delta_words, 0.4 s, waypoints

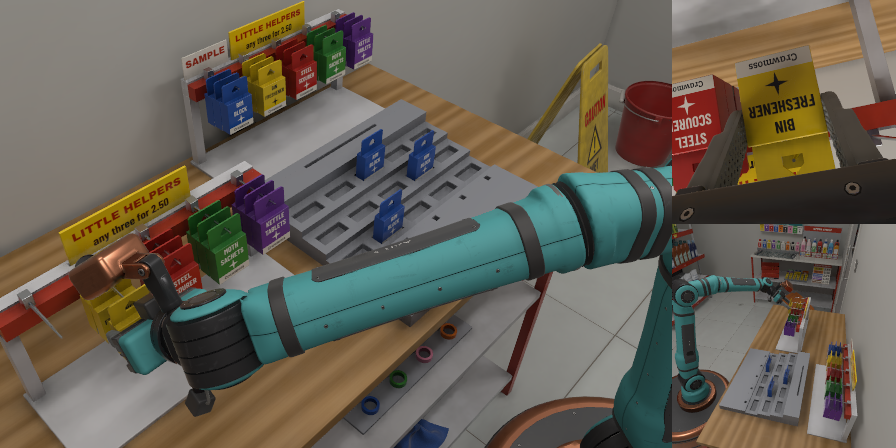R -237 678 543, -58 60 55, -69 -1 -72, 57. Camera 854, 1 68 74, 100 -2 0

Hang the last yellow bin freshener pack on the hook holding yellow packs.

R left 3 up 1 away 4 close 2
